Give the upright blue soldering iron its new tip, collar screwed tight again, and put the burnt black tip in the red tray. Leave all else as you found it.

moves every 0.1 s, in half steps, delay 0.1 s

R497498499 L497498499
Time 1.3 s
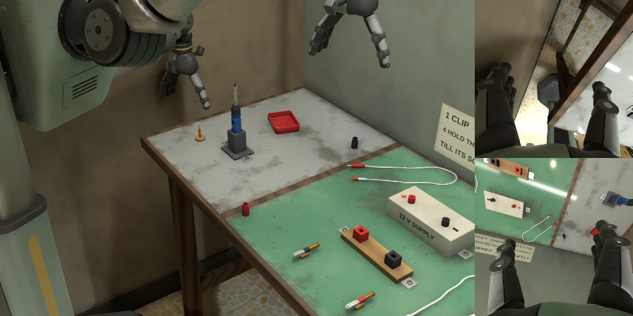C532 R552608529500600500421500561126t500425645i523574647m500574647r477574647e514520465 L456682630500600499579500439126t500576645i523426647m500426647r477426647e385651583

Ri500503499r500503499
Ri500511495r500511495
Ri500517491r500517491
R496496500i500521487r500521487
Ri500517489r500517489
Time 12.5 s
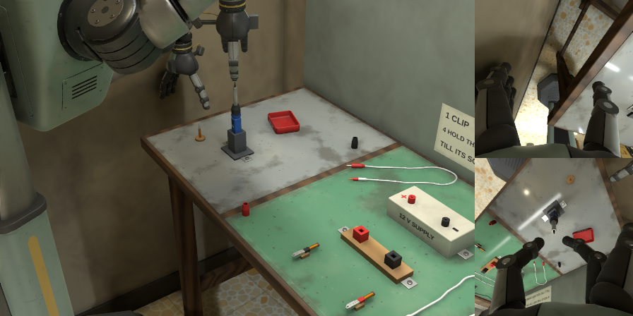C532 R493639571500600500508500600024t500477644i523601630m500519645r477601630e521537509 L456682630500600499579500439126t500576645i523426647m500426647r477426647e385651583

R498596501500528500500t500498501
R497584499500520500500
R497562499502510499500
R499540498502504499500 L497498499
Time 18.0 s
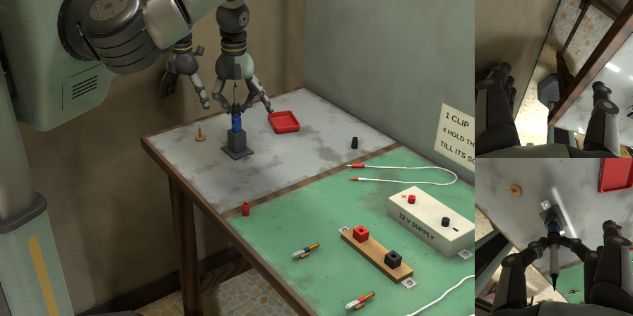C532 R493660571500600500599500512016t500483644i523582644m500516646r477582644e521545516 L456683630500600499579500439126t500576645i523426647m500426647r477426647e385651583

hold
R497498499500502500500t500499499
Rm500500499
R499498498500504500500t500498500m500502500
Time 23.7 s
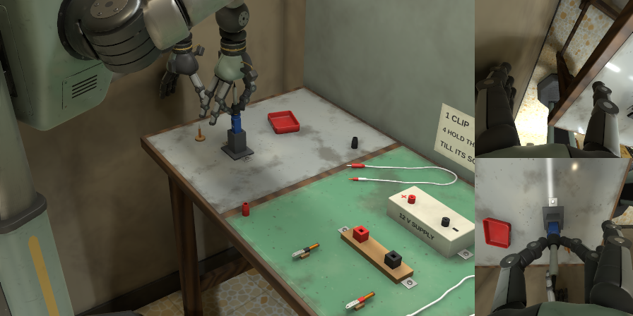C532 R493660571500600500431500428017t500481644i523581644m500516645r477581644e522546516 L455683630500600499579500439126t500576645i523426647m500426647r477426647e385651583

R498498501499390498500
R498498501500388500500e499502503
R497498499500388500500e501504502
R497498499500390500500
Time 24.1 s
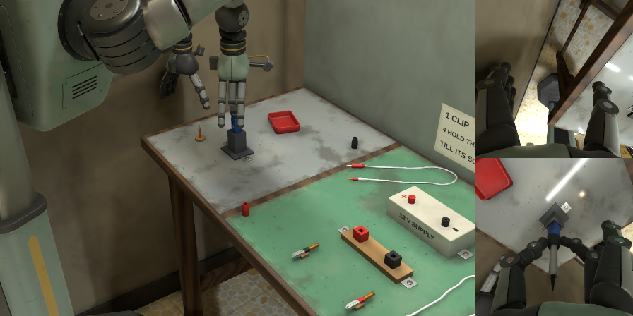C532 R493659571500600500507500400017t500482644i523581644m500516646r477581644e522546516 L456682630500600499579500439126t500576645i523426647m500426647r477426647e385651583

R497498499502388499500e501506502
R497498499502390499500
R497498499500388500500
R497498499500390500500e501506502
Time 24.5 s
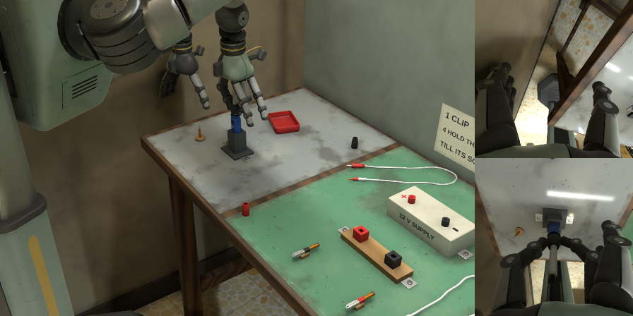C532 R493659571500600500579500438017t500482644i523581644m500516646r477581644e521545516 L456682630500600499579500439126t500576645i523426647m500426647r477426647e385651583

R497498499500390500500
R497498499500398500500
R497498499502434499500
hold
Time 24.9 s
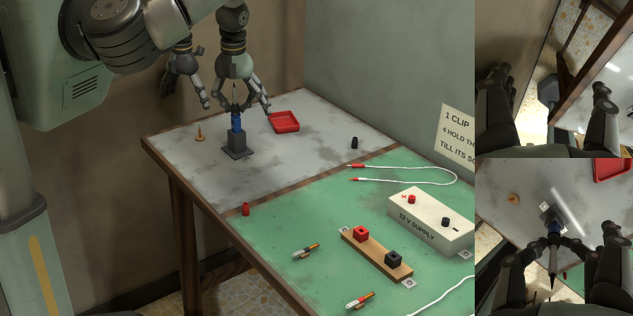C532 R493659571500600500600500504017t500482644i523581644m500516646r477581644e521545516 L456683630500600499579500439126t500576645i523426647m500426647r477426647e385651583

R497498499500496500500
hold
hold
hold
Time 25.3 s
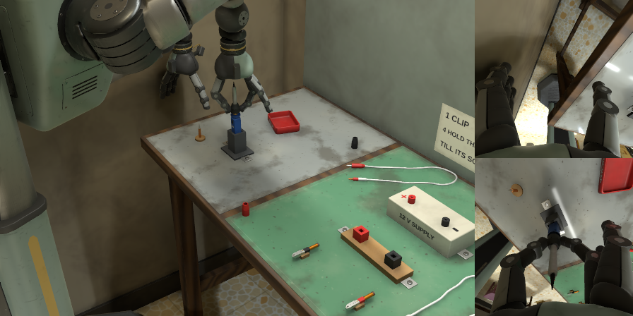C532 R493659571500600500599500515017t500482644i523581644m500516646r477581644e521545516 L456683630500600499579500439126t500576645i523426647m500426647r477426647e385651583

hold
hold
R496498500
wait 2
R497498499500506500500t500509497i500499500m500487496r500499500
R497498499500512500500t500503499i500499500m500495499
R497498499500512500500t500499500i500501500m500500499r500501500
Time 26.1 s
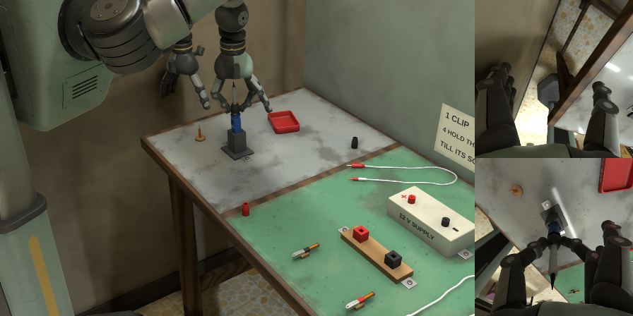C532 R492659571500600500599500513017t500482644i523580644m500517646r477580644e521545516 L456683630500600499579500439126t500576645i523426647m500426647r477426647e385651583

R497498499500518500500i500501500m500500499r500501500
R497500499500552500500t500499500m500500499
R497500499500590500500t500499500m500500499
R499498498500606500500t500498500m500501500
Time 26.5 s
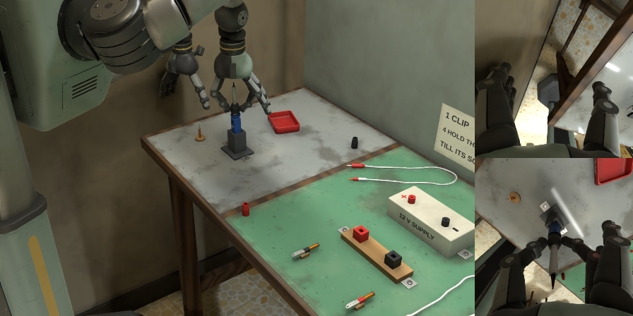C532 R492659571500600500598500482021t500480644i523581644m500519646r477581644e522548516 L455683630500600499579500439126t500576645i523426647m500426647r477426647e385651583

R499498498500610500500
R497498499500612500500t500499500e506518499
R497498499500610500500i500501499r500501499
R497498499500608500500m500499500
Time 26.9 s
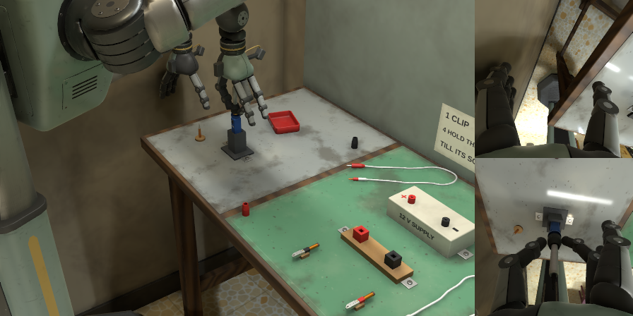C532 R492659571500600500553500415024t500479644i523581644m500520646r477581644e524552515 L456682630500600499579500439126t500576645i523426647m500426647r477426647e385651583

R497498499500612500500t500499500i500507496m500500501r500507496
R497498499500610500500e504516500
R500498500500610500500i500509495r500509495
R500500500500610500500t500499500i500511493m500501500r500511493
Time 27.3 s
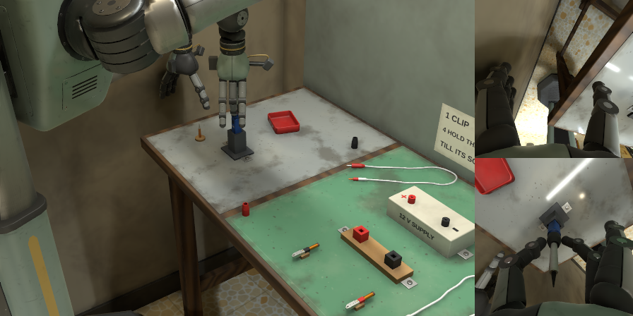C532 R492659571500600500483500401024t500478645i523586642m500520646r477586641e526555514 L456682630500600499579500439126t500576645i523426647m500426647r477426647e385651583

R497500499500610500500i500511492r500511492e504518500
R497498499500610500500
R497498499500610500500i500504496m500501500r500504496e501508502
R499498498500610500500i500504497r500507494e495490504
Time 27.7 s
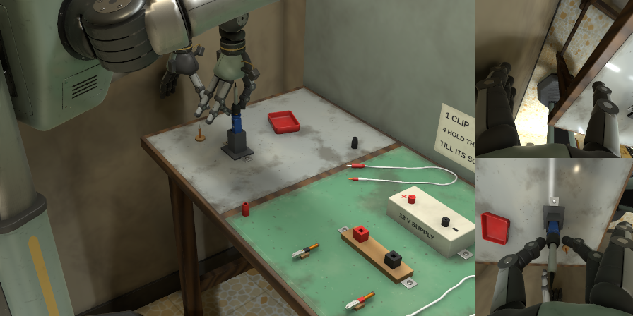C532 R492659571501600500416501446026t500477645i523596635m500521646r477596635e527559513 L456682630500600499579500439126t500576645i523426647m500426647r477426647e385651583

R497498499500610500500i500503497
R497498499500612500500
R497498499500610500500i500504497r500503497e501504502
R499498498500610500500e497490503
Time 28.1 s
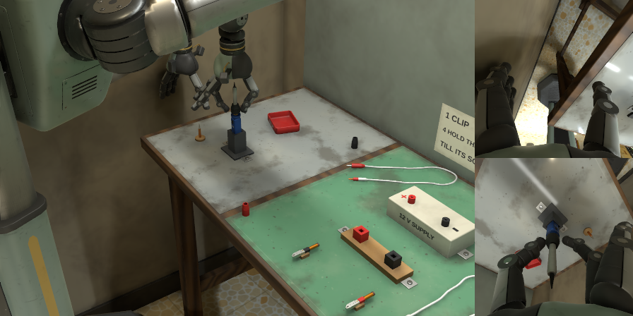C532 R492659571501600500403501526026t500477645i523596635m500521646r477602630e527560513 L455682630500600499579500439126t500576645i523426647m500426647r477426647e385651583

R497498499501610502500i500504497
R497498499501612502500i500504497e502510499
R499500498500610500500i500504496e494492507
R497498499500612500500e494492507
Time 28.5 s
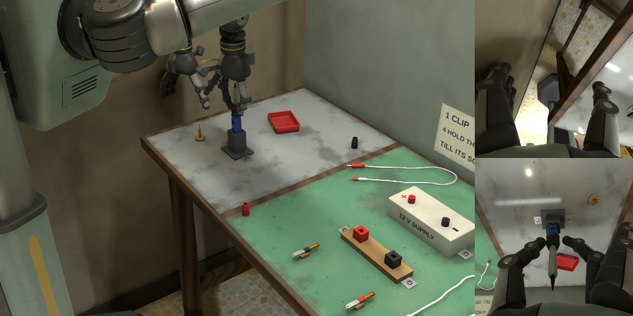C532 R492659571500600500464500593026t500477645i523599632m500521646r477603629e527558513 L456682630500600499579500439126t500576645i523426647m500426647r477426647e385651583

R497498499500602500500i500504496
R497498499500564500500i500502498
R499498498500524500500
hold
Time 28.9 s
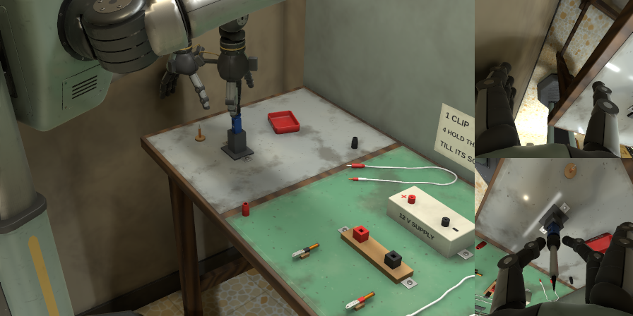C532 R492659571501600500522500598026t500477645i523599633m500521646r477603629e527559513 L456683630500600499579500439126t500576645i523426647m500426647r477426647e385651583

hold
R497498499500492500500t500501500i500505496m500499500
R499500498500488500500t500504500m500495500
R501500497500492500500
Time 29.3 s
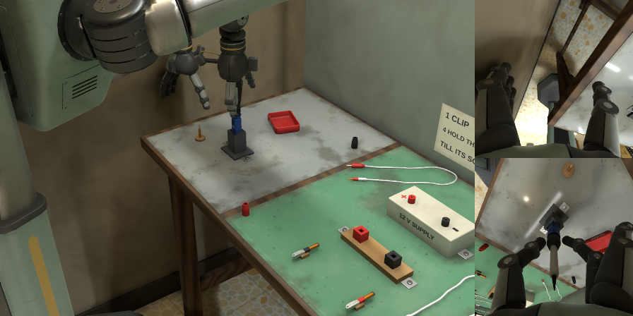C532 R492659571500600500522500598026t500477645i523598633m500521646r477603629e527560513 L456682630500600499579500439126t500576645i523426647m500426647r477426647e385651583

Rt500504500m500495500
R497498499500498500500t500504500m500498500
Rt500502499m500495498r500499501
R497498499500496500500t500506497i500498501m500488495r500495504
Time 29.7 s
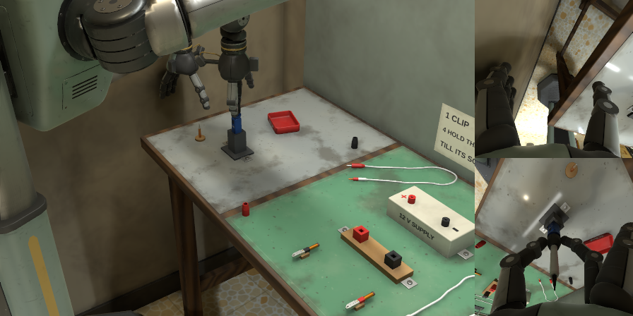C532 R493659570500600500518500598020t500481645i523601630m500518647r477603629e527560513 L456682630500600499579500439126t500576645i523426647m500426647r477426647e385651583

R498498501500486500500t500511496i500495504m500481492r500494505
R498498501500450500500t500512495i500493506m500481492r500494505e497488503
R497498499501412497500t500512496i500494505m500482493r500494505
R498496496501392497500i500496503r500494505e493480505
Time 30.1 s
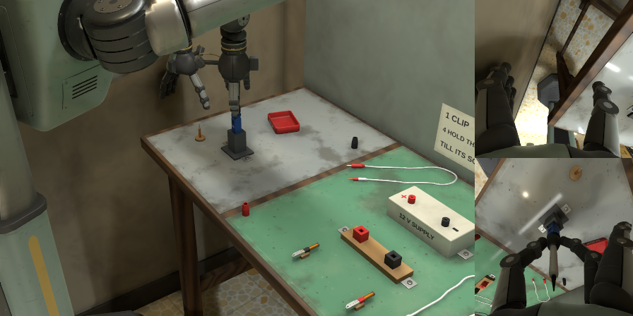C532 R493659571500600500491500600017t500481644i523594637m500516646r477597634e527558513 L456682630500600499579500439126t500576645i523426647m500426647r477426647e385651583

R499496498500390500500i500496503r500493505
R497498499500390500500r500493504
R497498499500390500500r500493504e489478509
R497498499499388498500r500493504
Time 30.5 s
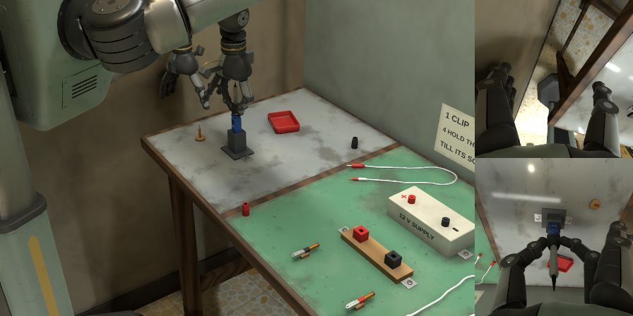C532 R493659571500600500428500569017t500482644i523590639m500516646r477590639e526555513 L455683630500600499579500439126t500576645i523426647m500426647r477426647e385651583

R498496501499388498500r500493504
R497498499500390500500r500493504
R499498498500388500500e492482506
R497498499500390500500
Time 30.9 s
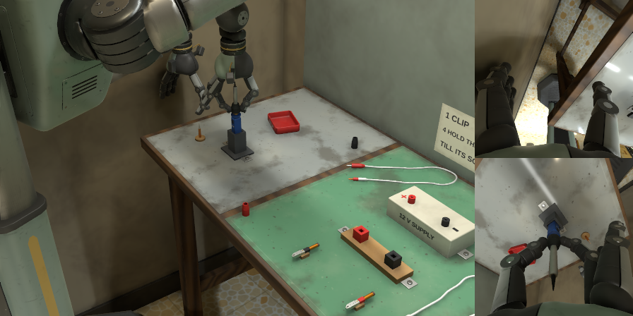C532 R493659571500600500402500482017t500482644i523589640m500516646r477581644e524550515 L456682630500600499579500439126t500576645i523426647m500426647r477426647e385651583

R497498499500390500500
R497498499500390500500e488480507
R497498499502390499500e495494504
R498496501502390499500
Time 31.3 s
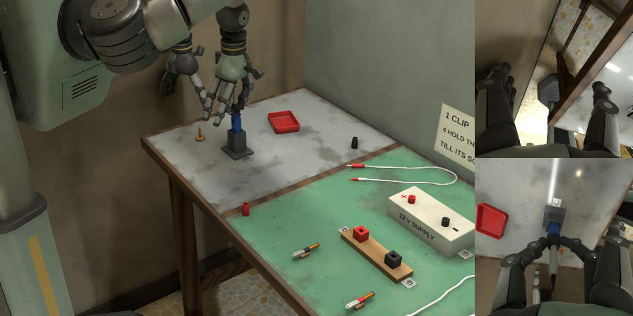C532 R493659570500600500439500421017t500482644i523589640m500516646r477579645e522546516 L456683630500600499579500439126t500576645i523426647m500426647r477426647e385651583

R497498499500390500500
R497498499499390498500e501506502
R497498499502390499500
R497498499500390500500
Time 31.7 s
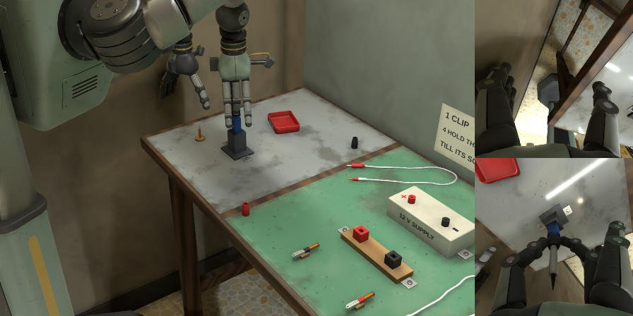C532 R493659571501600500528500404017t500482644i523589640m500516646r477579645e522546515 L455683630500600499579500439126t500576645i523426647m500426647r477426647e385651583

R497498499500390500500e500504504
R497498499500390500500
R497498499502388499500e499500503
R497498499502390499500e503508501
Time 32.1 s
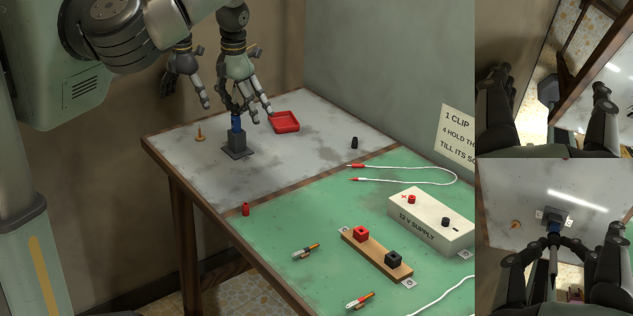C532 R493659571500600500590500456017t500482644i523589640m500516646r477579645e522546516 L456682630500600499579500439126t500576645i523426647m500426647r477426647e385651583

R497498499500398500500
R499498498500436500500
R497498499500476500500
R497498499
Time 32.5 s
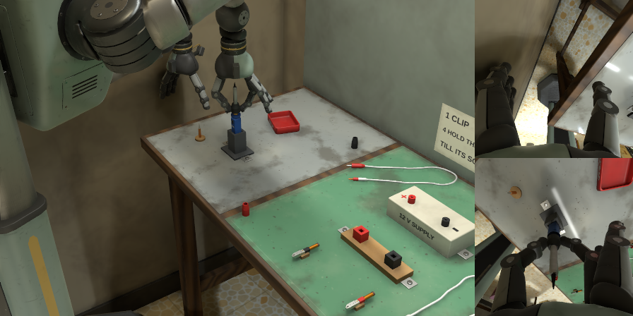C532 R493659571500600500599500514017t500482644i523589640m500516646r477579645e522546516 L456683630500600499579500439126t500576645i523426647m500426647r477426647e385651583

hold
Rt500509497m500486495
R497498499500506500500t500503499m500495499
R497498499500512500500t500499500m500501500
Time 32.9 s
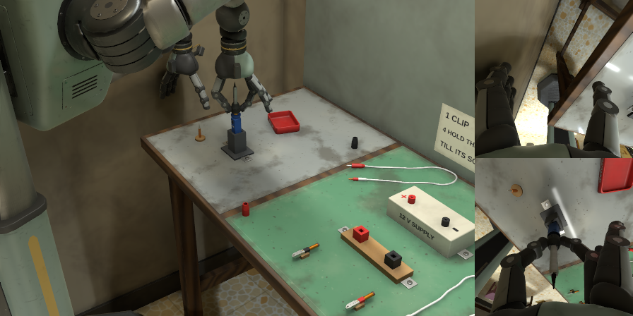C532 R493659571500600500599500514017t500482644i523589640m500516646r477579645e522546516 L456683630500600499579500439126t500576645i523426647m500426647r477426647e385651583

R497498499500512500500
R499498498500518500500t500499500
R499498498500552500500t500499500m500500499
R497498499500590500500t500497500m500502500
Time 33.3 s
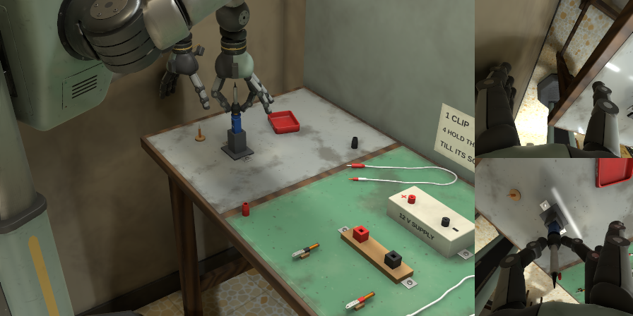C532 R493659571500600500600500491021t500480645i523589640m500519646r477579645e523547515 L455683630500600499579500439126t500576645i523426647m500426647r477426647e385651583

R497498499500606500500
R497498499500610500500
R497498499500612500500t500500499e504518500
R499500498500610500500t500500499i500504497r500508496
